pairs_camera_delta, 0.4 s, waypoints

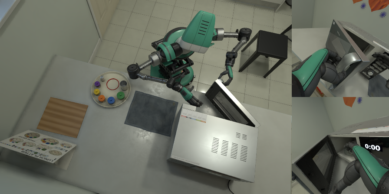R 382 -14 1393, 87 8 48, 24 79 -56, 96, tips 15 -33 110, 21 126 110, 4 127 111, -13 127 107, -30 123 86. L 559 -110 1439, -71 65 28, -58 -76 30, 23, tips 16 -29 123, 22 -65 125, 3 -69 125, -13 -66 122, -28 -63 109. Base. Camera 1522, 0 -36 -93

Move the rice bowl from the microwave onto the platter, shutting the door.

R: position x=+76 y=+52 z=+27 rotation rx=+5.5 ry=+11.5 rz=+11.7 thumb thumb_x=+0 thumb_y=+0 thumb_z=+0 index index_x=+0 index_y=+0 index_z=+0 ring ring_x=+0 ring_y=+0 ring_z=+0 little little_x=+0 little_y=+0 little_z=+0 | L: position x=+88 y=-35 z=+12 rotation rx=-0.1 ry=+4.7 rz=+13.5 grip=-15 thumb thumb_x=+3 thumb_y=-37 thumb_z=-17 index index_x=-2 index_y=+22 index_z=-9 middle middle_x=+1 middle_y=+16 middle_z=-6 ring ring_x=+1 ring_y=+11 ring_z=-3 little little_x=+0 little_y=-1 little_z=+0 | base forward=+0 left=+0 turn_left=+0.0
